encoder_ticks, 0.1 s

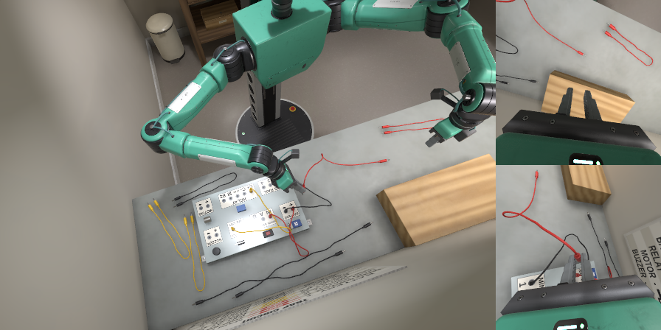R joints 94 66 -90 114 -94 48 -36, 626 -248 168, 53 47 -71, 84 -20 50, 11. L joints 114 21 -101 59 -70 99 -142, 722 160 296, -1 0 -100, 0 100 0, 22. Torso joints 550. Base. Camera 813 -467 1033, -38 10 -92, 46 88 -10
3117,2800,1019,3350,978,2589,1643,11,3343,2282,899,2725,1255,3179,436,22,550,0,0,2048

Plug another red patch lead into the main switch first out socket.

3108,2867,1022,3323,1033,2581,1764,0,3340,2283,898,2728,1254,3176,437,22,553,0,0,2048
